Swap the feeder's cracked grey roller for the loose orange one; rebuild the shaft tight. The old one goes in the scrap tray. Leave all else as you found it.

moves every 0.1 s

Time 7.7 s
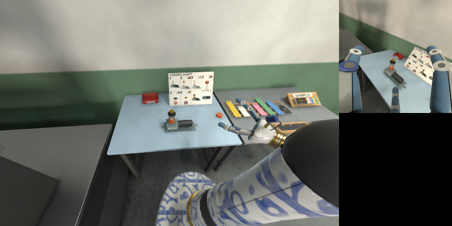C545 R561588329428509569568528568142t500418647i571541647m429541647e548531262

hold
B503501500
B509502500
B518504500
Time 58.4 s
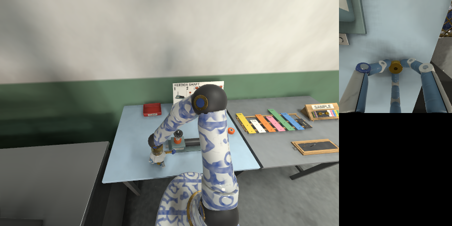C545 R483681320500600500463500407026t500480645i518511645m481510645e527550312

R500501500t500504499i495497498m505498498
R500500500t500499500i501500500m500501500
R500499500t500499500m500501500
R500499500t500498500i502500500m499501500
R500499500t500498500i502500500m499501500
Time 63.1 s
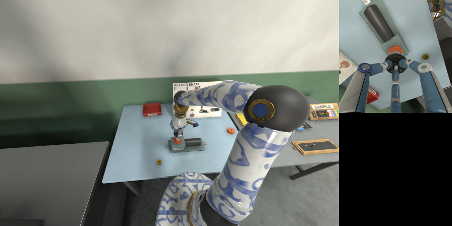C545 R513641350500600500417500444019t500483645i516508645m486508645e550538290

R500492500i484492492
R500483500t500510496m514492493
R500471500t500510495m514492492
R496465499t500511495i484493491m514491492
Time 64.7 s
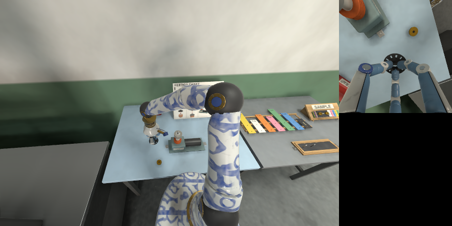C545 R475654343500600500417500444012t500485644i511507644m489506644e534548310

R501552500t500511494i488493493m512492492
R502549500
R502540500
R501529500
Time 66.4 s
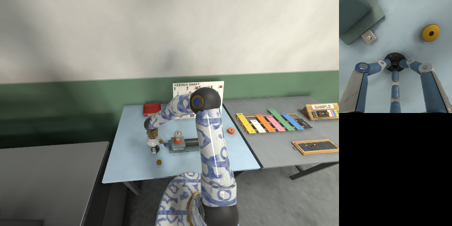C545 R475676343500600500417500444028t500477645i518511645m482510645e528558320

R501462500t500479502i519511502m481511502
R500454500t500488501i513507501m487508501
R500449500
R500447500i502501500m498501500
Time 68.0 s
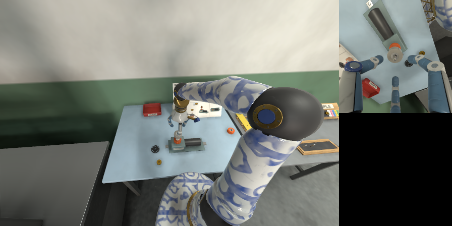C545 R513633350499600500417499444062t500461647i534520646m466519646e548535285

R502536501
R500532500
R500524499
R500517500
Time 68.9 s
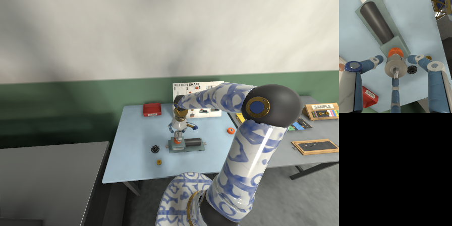C545 R513647350500600500417500444062t500461647i534520646m466519646e551539294

Rt500508500i493496500m507496500
R500500500t500512500i490494500m510494500
Rt500510500i490494500m510495500
Rt500504499i495497499m505497499
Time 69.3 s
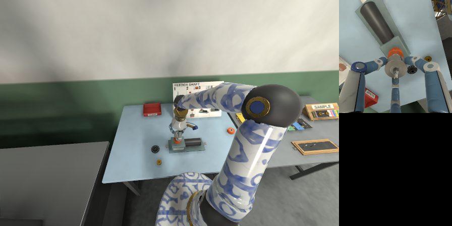C545 R513647350500600500417500444046t500470647i528516647m473516647e551539294

Rt500509496i488493495m512493495
Rt500515494i480489491m519489491
Rt500516494i480489491m520489491
R500498500t500515494
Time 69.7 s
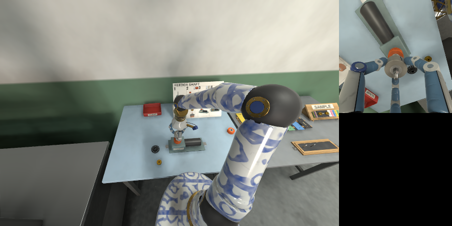C545 R513647350500600500417500444044t500471646i527515646m474515646e551539294

R500491500
R500481500
R500471500
R500464500
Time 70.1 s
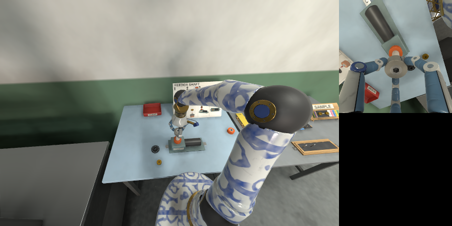C545 R513640350500600500417500444044t500471646i527515646m474515646e550537289

R499461501501499500500
R498462504502498501500
R493473512507495503500
R488487521511493504500
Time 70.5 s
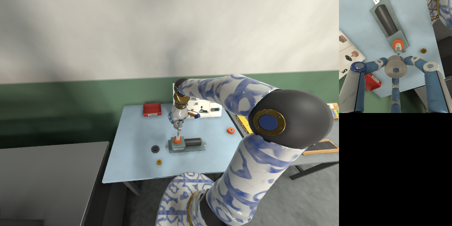C545 R511625353497600507420502440044t500471646i527515646m474515646e546534281

R485497525514491504500
R484501526516491504500
R484503526517491504500
R484503526517491504500
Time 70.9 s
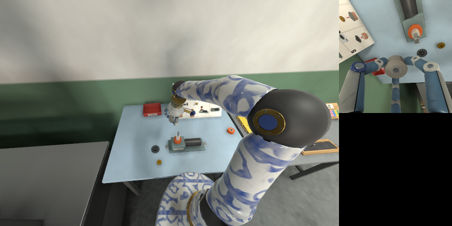C545 R504625365490596528428512432044t500471646i527515646m474515646e546534281

R484503526517491503500t500514495i479490491m519488491
R484504526517491502500
R484504527518491502500
R484504527518491501500
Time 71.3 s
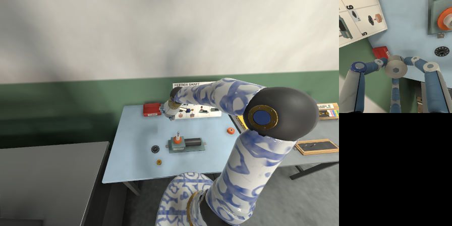C545 R498626375483588545436525428044t500471646i527515646m474515646e546535285

R483505528518492500500
R481507529517492500500
R483507526514492499500
R486506521511493499500
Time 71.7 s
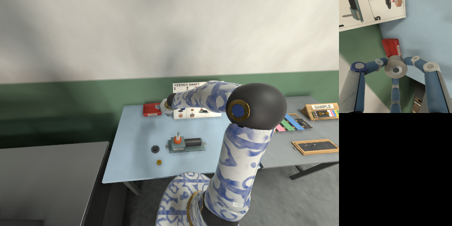C545 R490629388477575562446543428044t500471646i527515646m474515646e540537291

R488505519510495498500e475504509
R488506519509495498500e473505509
R488507518507495497500e482507513
R488508517506495497500e497510519
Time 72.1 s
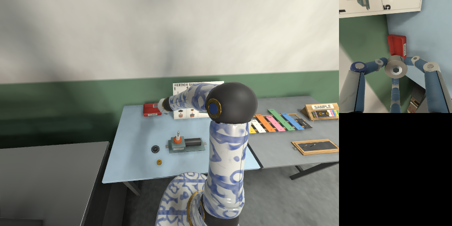C545 R486631395474569567452551429044t500471646i527515646m474515646e532539295

R489507519506496497500e507512524
R488507520506496497500e509514526
R484511527507494496500e502519530
R479518535507491493500e491526535
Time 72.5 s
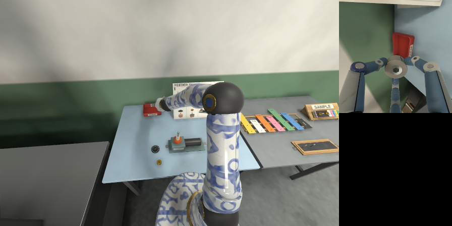C545 R479636406472564572462561431044t500471646i526515646m474515646e533545306

R475524540505490491500
R475527540502491490500
R479524533500492491500
R481516526499493492500
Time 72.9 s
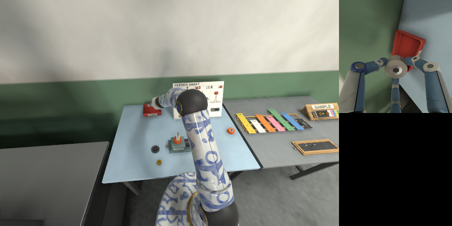C545 R470647421471567569479566428044t500471646i526515646m474515646e516557316

R483511522500494493500
R482510523500494493500
R483518529498493492500
R479522532497492490500
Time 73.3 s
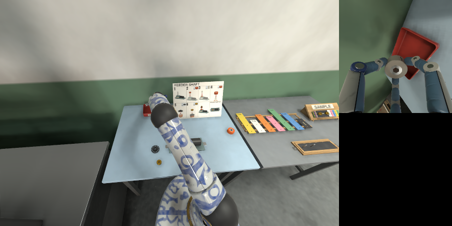C545 R463653432473572564494565424044t500471646i526515646m474515646e494572318

R480522528498492491500
R486516520499494494500
R493508510
R497502503500499499500
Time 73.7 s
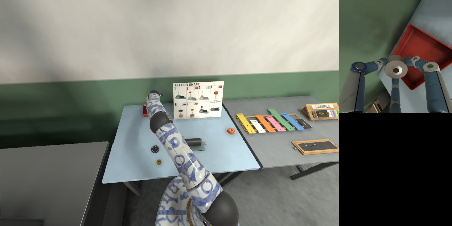C545 R459660439474576560504563422044t500471646i526515646m474515646e491590325

hold
hold
R501502500
R504512501499499499500
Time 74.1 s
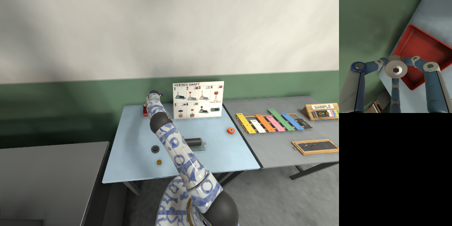C545 R459660440474576560504563422044t500471646i526515646m474515646e491591325

R507524502497499497500
R505532502496499497500
R502532501496500498500
R501526500498500499500
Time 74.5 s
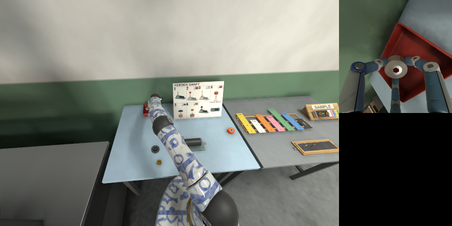C545 R461673440477580556507558419044t500471646i526515646m474515646e492600328

R500518500
R500508500
hold
hold
Rt500510496i485493494m515492494
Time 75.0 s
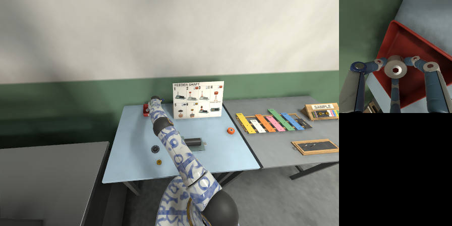C545 R461676440477580556507559419044t500471646i526515646m473514646e492603329

R500500500t500504499i495498499m505497499
Rt500499500i501500500m499500500
R500499500t500499500i501501500m499501500
Rt500499500i501501500m499501500
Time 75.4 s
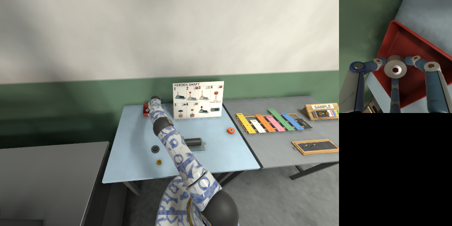C545 R461676440477580556507559419048t500468646i528516646m472515646e492603329

R500497499t500498500i502501500m499501500
R503488493t500494500i505503500m496503500
R507477485t500494500i505503500m495504500
R510469478500501500500m496503500
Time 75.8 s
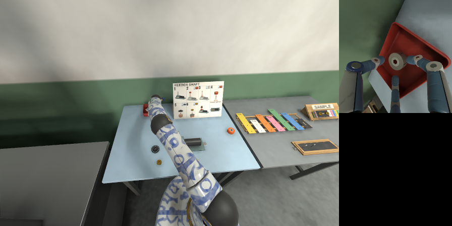C545 R462671437477579556507559420057t500464647i532518646m469517646e491595326

R514468475500502500500t500498500
R521469473501505501500e504447476
R529470471503509502500
R535473469505512503500
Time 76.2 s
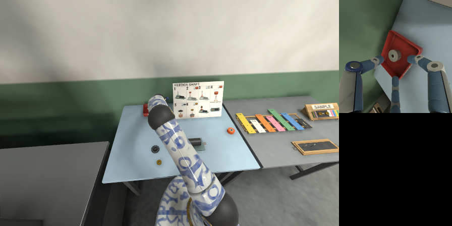C545 R472657425480576561498562422061t500462647i533519646m467519646e492573317

R539476468505513504500
R542479469505514504500
R543481469505514504500e564456490
R542480467506513505500e572463491
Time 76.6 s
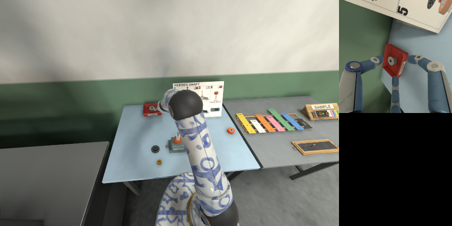C545 R488648412488570571480568430061t500462647i533519646m467519646e510553309

R541476467507513506500e558470482
R539476468508512506500
R541479470507512506500
R545482472505513506500
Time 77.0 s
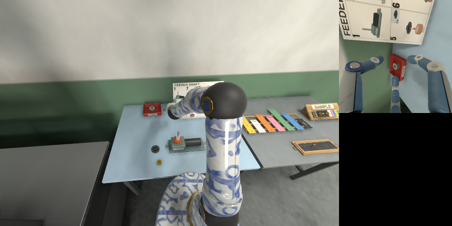C545 R505638398495560579463573442061t500462647i533519646m467519646e530542300

R547484473504514506500
R549488476502515505500
R551492480501515505500
R553496483499515504500
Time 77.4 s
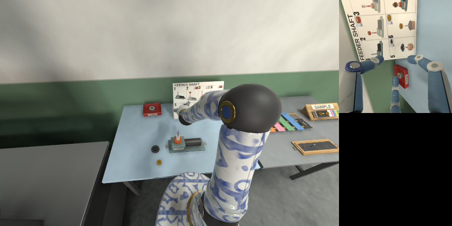C545 R525633389507558581447571454061t500462647i533519646m467519646e536536289

R554499486497516503500
R555503490495517502500
R555507493494518502500
R556510495494518501500
